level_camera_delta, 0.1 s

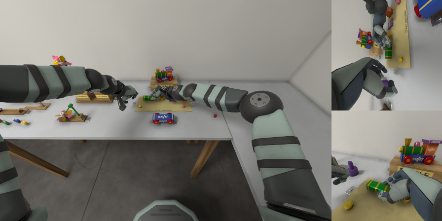R -77 447 522, -75 67 0, 0 -1 100, 10, tips 13 24 104, 13 55 106, 5 37 62, -8 34 55. L -186 426 465, -26 94 21, -64 -1 -77, 15, tips 14 -20 90, 14 -58 91, 5 -37 62, -8 -34 56. Base. Head 0 47. Camera 472, 0 73 68, 100 0 0

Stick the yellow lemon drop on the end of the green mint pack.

R500499499500500500490t501515496i502484494m501500498r500500498 L500500500500500500499t500499500i500500500m500500500r500500500
